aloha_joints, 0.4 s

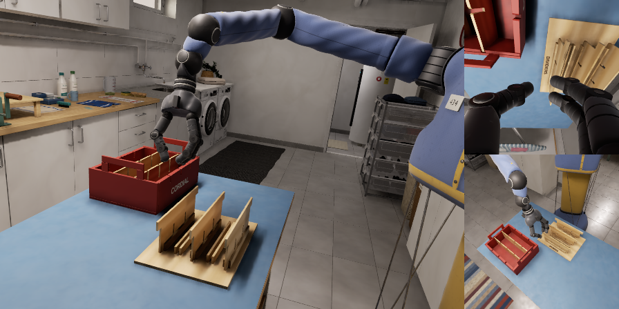R joints 106 33 -111 90 -56 20 -8, 891 -90 1052, 8 37 -92, -94 33 5, 26, tips 0 -25 176, 15 23 178, -15 23 178. Torso joints 739. Camera 847 784 1330, -12 -95 -29, -99 10 10
[1.842, 0.581, -1.931, 1.565, -0.976, 0.350, -0.142, 0.17, 0.000, -0.025, 0.176, 0.015, 0.023, 0.178, -0.015, 0.023, 0.178, 0.739]

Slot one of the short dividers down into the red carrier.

[1.727, 0.604, -1.880, 1.663, -0.780, 0.227, -0.080, 0.17, 0.000, -0.025, 0.176, 0.015, 0.023, 0.178, -0.015, 0.023, 0.178, 0.739]
